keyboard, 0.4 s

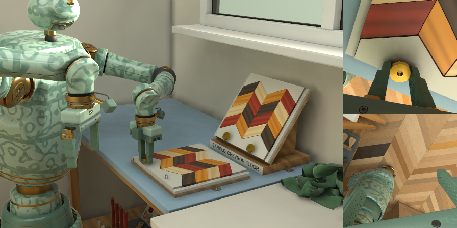R -212 413 1041, 0 100 0, -29 0 -96, 110. L -84 583 1432, 0 100 0, 67 0 -74, 29. Base. Camera 628, 0 29 96, 100 0 0

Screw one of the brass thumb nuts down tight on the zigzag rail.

L> e48 x10
